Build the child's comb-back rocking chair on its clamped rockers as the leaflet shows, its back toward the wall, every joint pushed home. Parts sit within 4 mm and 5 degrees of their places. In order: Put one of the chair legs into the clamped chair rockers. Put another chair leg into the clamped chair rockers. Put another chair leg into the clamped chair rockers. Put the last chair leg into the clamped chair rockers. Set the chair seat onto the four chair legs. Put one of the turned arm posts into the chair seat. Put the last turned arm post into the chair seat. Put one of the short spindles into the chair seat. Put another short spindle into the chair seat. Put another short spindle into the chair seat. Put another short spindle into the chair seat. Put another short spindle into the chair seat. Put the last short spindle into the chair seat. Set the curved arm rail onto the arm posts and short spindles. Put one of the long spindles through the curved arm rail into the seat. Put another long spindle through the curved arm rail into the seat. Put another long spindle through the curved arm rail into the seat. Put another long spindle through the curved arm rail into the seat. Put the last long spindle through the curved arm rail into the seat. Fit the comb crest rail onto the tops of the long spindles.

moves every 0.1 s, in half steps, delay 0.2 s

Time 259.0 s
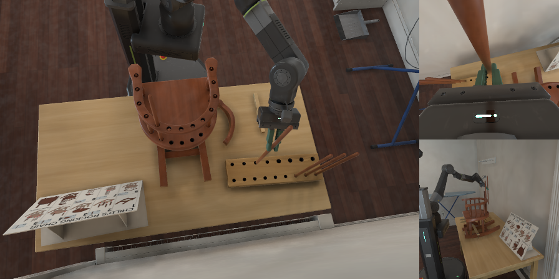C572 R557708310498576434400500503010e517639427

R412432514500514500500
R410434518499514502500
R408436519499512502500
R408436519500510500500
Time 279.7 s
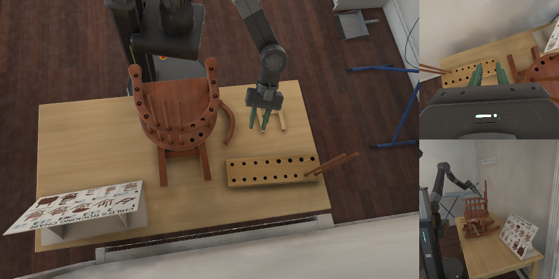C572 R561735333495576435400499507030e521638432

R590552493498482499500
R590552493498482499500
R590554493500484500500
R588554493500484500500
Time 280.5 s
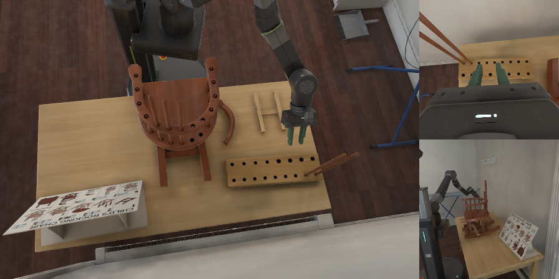C572 R604761327511576435402500483030e546661420

R588550477499490497500
R581544473499492497500
R559530469500494500500
R537516471500496500500
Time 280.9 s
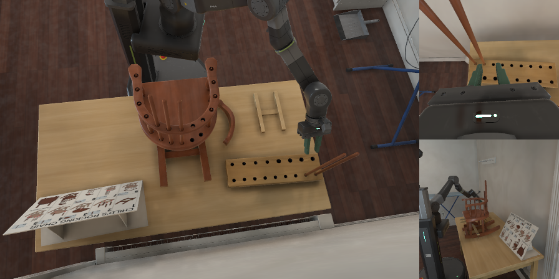C572 R621771322515576436403500477030e558678415

R515504482
hold
hold
hold
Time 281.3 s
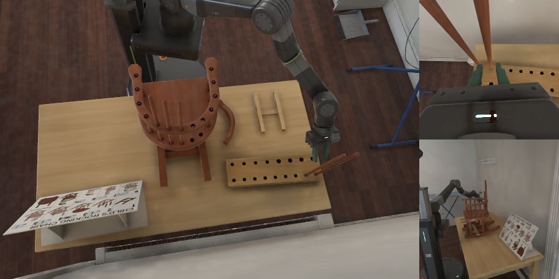C572 R626773318516576437403500475030e561685413

R499498502
R500498494
R503496482
R504494474
R504496474
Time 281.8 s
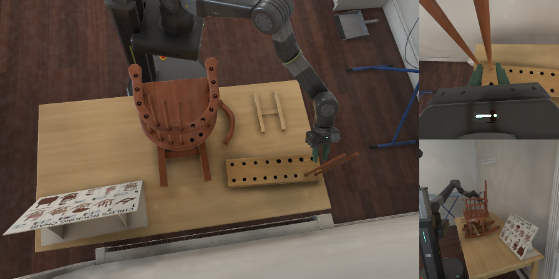C572 R626774317516576437403500475030e561687412

R503498475
R503496480
R503496486
hold
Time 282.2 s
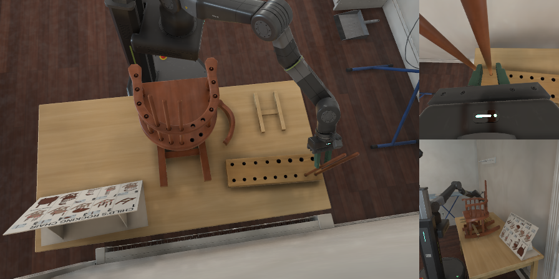C572 R628773311516576437403500475030e562692409

hold
R499498504498500499470
hold
hold
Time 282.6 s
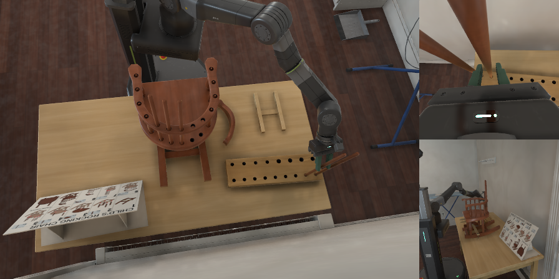C572 R628773309516576437403500475030e562693409

R497496501
hold
hold
hold
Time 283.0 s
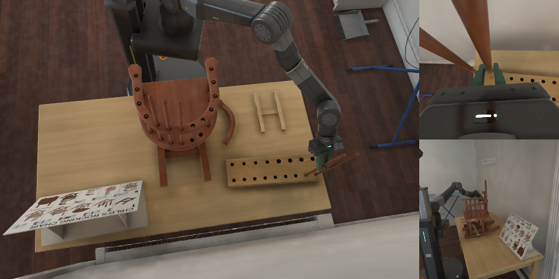C572 R628773309516575436403500475010e562693409

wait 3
R497496503
R495496502
hold
R497496501
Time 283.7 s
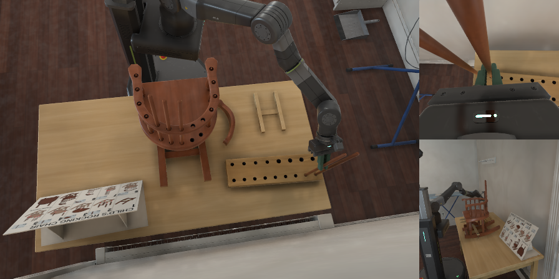C572 R628773309517575436403500475010e561692409

hold
R497492501
R497474501
R497452503
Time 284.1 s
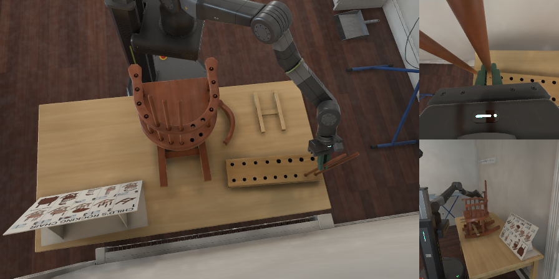C572 R628772309517575436403500475010e561692409

R497438503
R492434504
R472426507500502500500
R450418509500504500500
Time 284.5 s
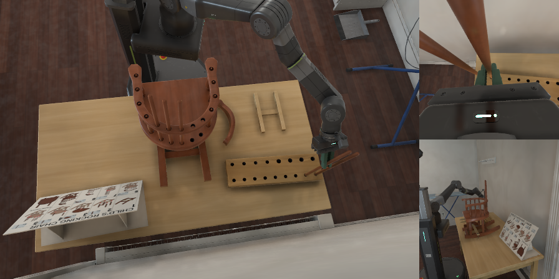C572 R627761309516575436403500475010e559686411

R432414511500504500500
R423420512500506500500
R419424512500506500500
R416428513502506501500
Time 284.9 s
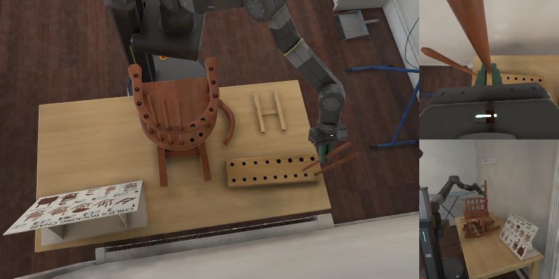C572 R613743311514575436402500478010e549668415

R413430515502508501500
R412430514500510500500
R413430514499510502500
R412432514499512502500
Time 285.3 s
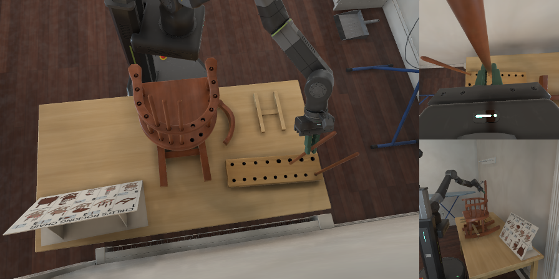C572 R595728314511575435401500484010e536652421

R412434514500512500500
R410434513500512500500
R409434515500512500500
R409434515500512500500
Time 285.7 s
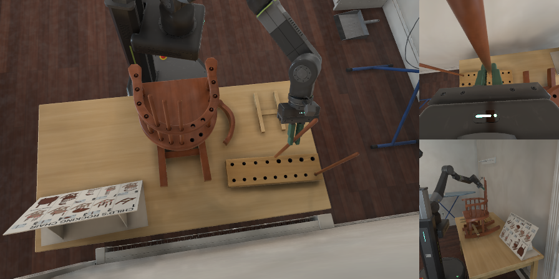C572 R575713317505575434400500492010e524641428

R411434516500512500500
R408436517500514500500
R408436517500512500500
R409436515499512502500
